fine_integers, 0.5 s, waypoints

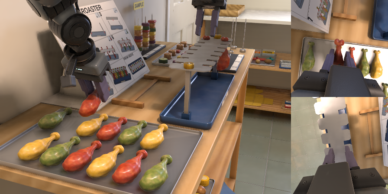R 229 -196 205, -4 34 -94, 99 10 0, 33. L 388 144 92, 4 -46 -89, -100 -6 -2, 31. Base. Camera -89 808 397, 43 -83 -36, -89 -46 0
22925,-19608,20475,-19198,-21246,-3333,3269,38813,14433,9220,20147,-19113,5142,3122,0,0,0

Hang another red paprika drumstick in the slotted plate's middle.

25163,-6745,21124,-19201,-21246,-3340,3269,32870,12887,12825,16349,-15580,10031,2768,-6,-24,0
